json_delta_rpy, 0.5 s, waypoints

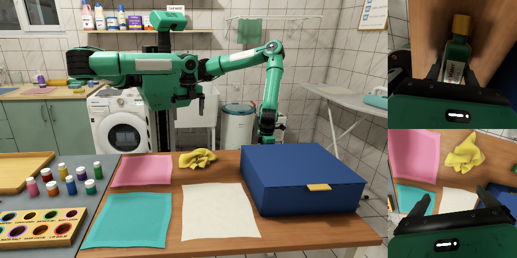R 497 -66 1075, 0 0 -100, 0 100 0, 110. L 558 326 813, -1 0 -100, 94 -33 -1, 50. Base. Camera 1316 -447 1391, -83 41 -39, 45 90 0

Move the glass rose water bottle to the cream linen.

{"right": {"position": {"x": 0.1, "y": 0.4, "z": 0.2}, "rotation": {"roll": 0.1, "pitch": -0.1, "yaw": 0.0}}, "left": {"position": {"x": 0.7, "y": 0.5, "z": 0.1}, "rotation": {"roll": -0.3, "pitch": -0.2, "yaw": 0.0}, "grip": 0.36}}
